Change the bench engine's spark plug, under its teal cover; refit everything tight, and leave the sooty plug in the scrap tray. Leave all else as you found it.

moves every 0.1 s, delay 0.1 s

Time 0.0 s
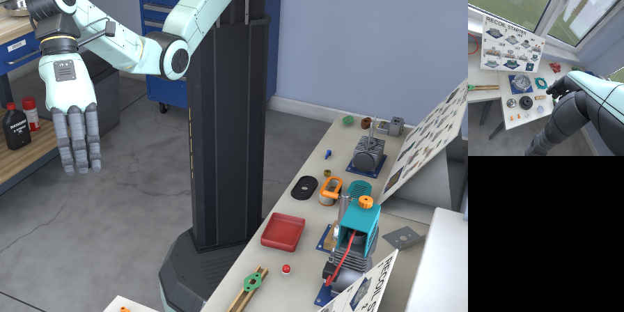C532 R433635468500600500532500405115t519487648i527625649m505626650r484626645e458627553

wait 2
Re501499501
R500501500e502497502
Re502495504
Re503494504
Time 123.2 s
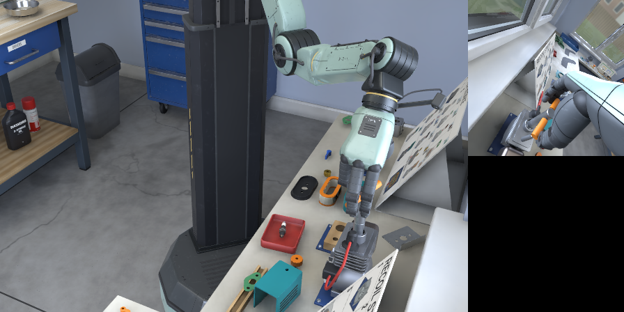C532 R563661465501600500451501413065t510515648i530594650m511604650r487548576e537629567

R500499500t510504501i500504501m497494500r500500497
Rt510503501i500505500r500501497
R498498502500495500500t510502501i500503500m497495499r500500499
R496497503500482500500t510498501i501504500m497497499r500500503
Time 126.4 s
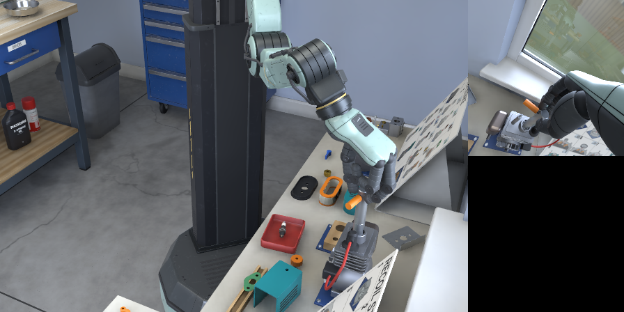C532 R561657466501600500580499440015t520536649i531571650m508571650r487549580e519628560

Rt499500500i500500499m500498500
Rt500508497i499496498m499498498r500500499
Rt501516495i498494497m499495497r500500496
Rt502521493i498491497m499492496
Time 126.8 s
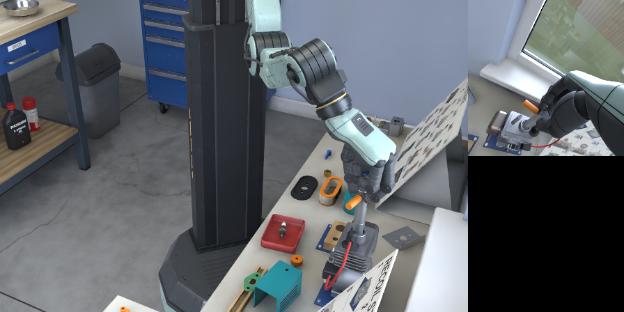C532 R561658466501600500580499440012t519538648i531570650m508570649r487549578e519628560

Rt502519494i498490497r500500496
Rr500500497
Rr500500497
Rr500501497
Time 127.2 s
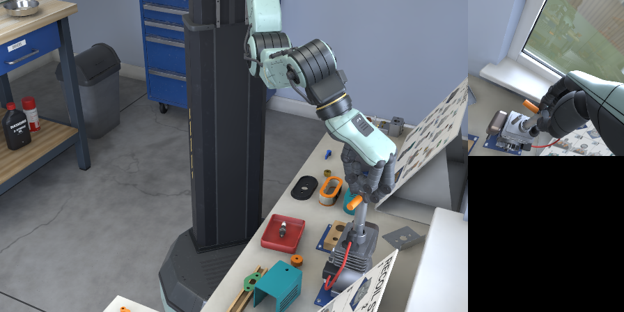C532 R561658466501600500580499440011t519539648i531570650m508569649r487549574e519628560

R500498500
R500492500r500501497
R500484500
R499478501r500501497
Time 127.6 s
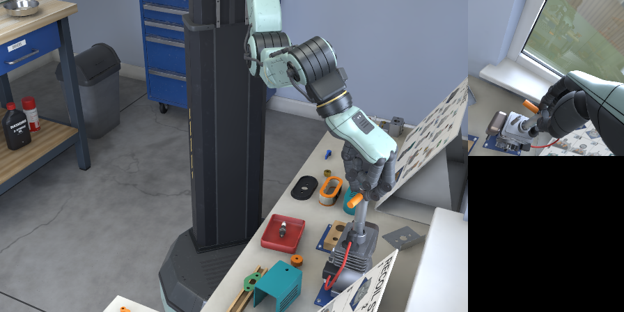C532 R562655466501600500580499440011t519539648i531570650m508569649r487550571e520628560

R498474502
R494475509
R488480519r500501499
R484491529501504500500
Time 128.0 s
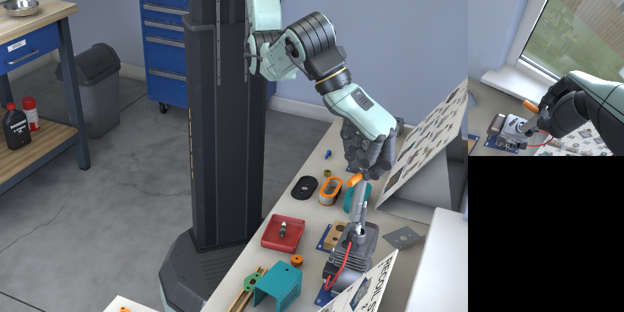C532 R559644470501600499580499440011t519539648i531570650m508569649r487551568e519628559

R484501534501509500500
R490509532501517501500
R498511527501525501500
R503512524500529500500
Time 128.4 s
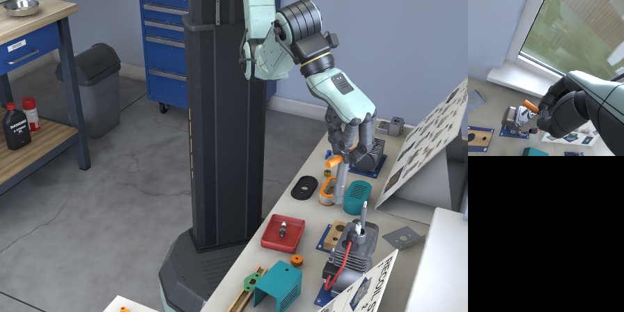C532 R554646482500600500567500425011t519539648i531570650m508569649r487552568e517635570

R504513523500530500500
R503513524501530500500
R503512523501530501500
R504513523500529501500
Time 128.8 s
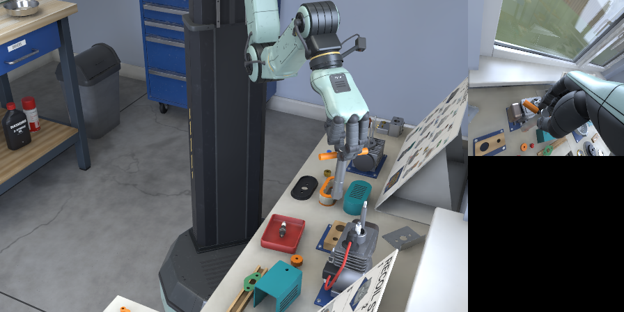C532 R555652494501600500520500402011t519539648i531570650m508569649r487552568e521644589

R505516523500526501500
R508522523500520500500
R511528522500514500500
R513535522501508501500
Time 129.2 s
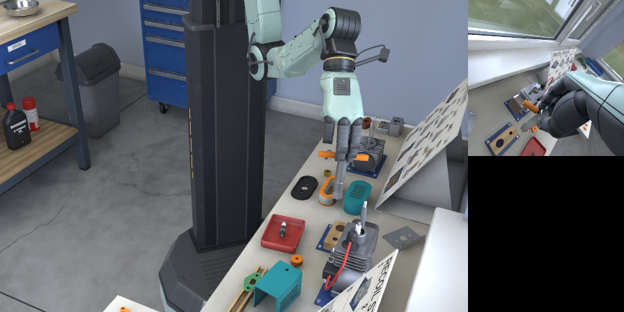C532 R559662504501600499488499401011t519539648i531570650m508569649r487552568e521648600

R514540521
R511542516
R508541511
R504534505
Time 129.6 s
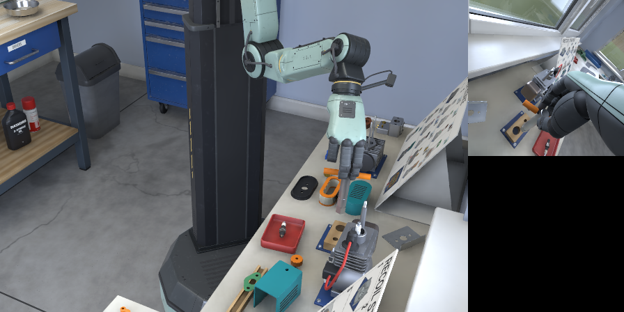C532 R564680511500600500486500401011t519539648i531570650m508569649r487552568e518650610

R500524501
R500512500
Rt503517495i498489496
hold
